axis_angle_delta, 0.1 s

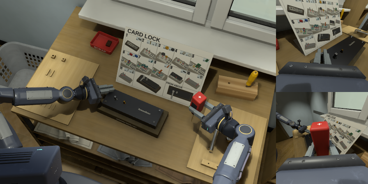R 544 -314 282, 43 85 -31, 89 -45 1, 42. L 583 81 105, 65 -66 -36, -71 -70 0, 8. Base. Camera -81 -298 1413, 46 17 -87, 36 -93 1

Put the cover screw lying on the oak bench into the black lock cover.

right position: 0.0 0.0 0.1; rotation: 0.91 -0.42 0.00 0.1; gripper: 3.2
left position: -0.1 0.0 -0.2; rotation: -0.77 -0.60 -0.22 2.2; gripper: 0.0
base: 0.0 0.0 0.0
